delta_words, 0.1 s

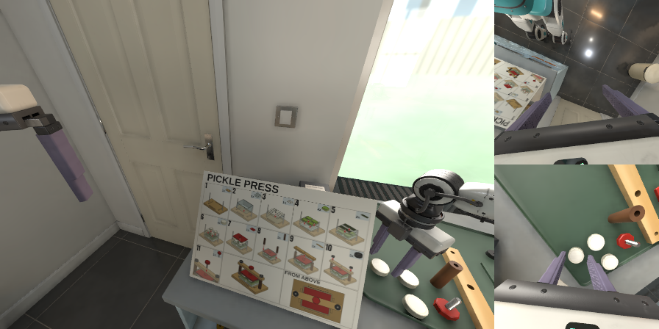R 385 473 279, 0 100 0, 31 0 -95, 54. L -346 189 211, 0 100 0, -97 0 -26, 128. Base. Camera 520, 0 51 86, 100 0 0

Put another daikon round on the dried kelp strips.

R down 4 away 1 B500500500
